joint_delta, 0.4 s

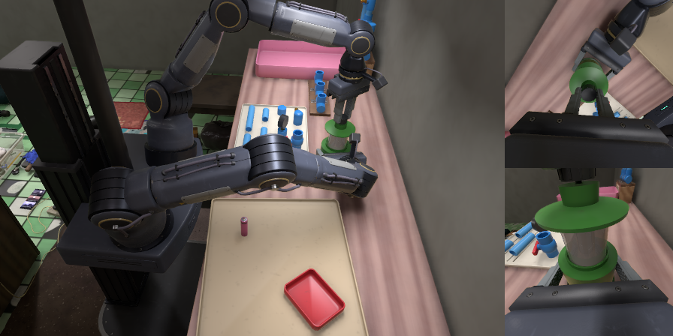R joints -12 75 6 57 51 60 64, 568 176 867, -16 91 -37, 99 17 1, 89. L joints -29 42 -35 64 2 79 130, 568 174 1002, 0 0 -100, -79 -62 0, 27. Torso joints 461. Base. Camera 397 -686 1587, -7 73 -68, 100 10 0

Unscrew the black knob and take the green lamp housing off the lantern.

R501503500501500498498490 L457522406496570510888492 B500500500
